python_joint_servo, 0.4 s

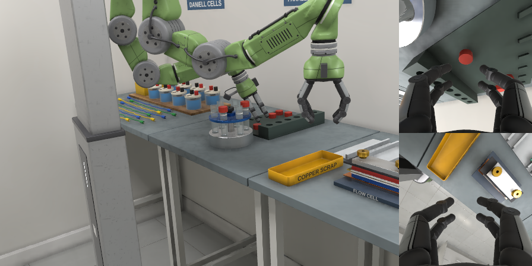R joints 52 -9 63 64 105 165 91, 338 -527 208, 0 0 -100, 79 -61 0, 42, tips 19 -28 146, 18 29 146, -18 29 147, -18 -29 147. L joints -16 -10 21 93 155 93 57, 506 61 63, 39 -16 -91, 37 93 0, 52, tips 18 34 146, 18 -34 147, -18 -34 146, -18 34 146. Torso joints 848. Base. Camera -345 -1391 508, 36 89 -29, 91 -40 -8
right.servo_j([0.908, -0.155, 1.099, 1.117, 1.835, 2.871, 1.581])
right.gripper.move(0.042)
right.move_thumb(0.019, -0.028, 0.146)
right.move_index(0.018, 0.029, 0.146)
right.move_middle(-0.018, 0.029, 0.147)
right.move_ring(-0.018, -0.029, 0.147)
left.servo_j([-0.286, -0.181, 0.360, 1.615, 2.697, 1.627, 0.997])
left.gripper.move(0.052)
left.move_thumb(0.018, 0.034, 0.146)
left.move_index(0.018, -0.034, 0.147)
left.move_middle(-0.018, -0.034, 0.146)
left.move_ring(-0.018, 0.034, 0.146)
torso.move(0.848)
base.move(0.000, 0.000, 0.000)

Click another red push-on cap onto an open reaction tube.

right.move_index(0.018, 0.030, 0.147)
right.move_middle(-0.018, 0.030, 0.147)
left.servo_j([-0.286, -0.184, 0.357, 1.615, 2.700, 1.619, 1.001])
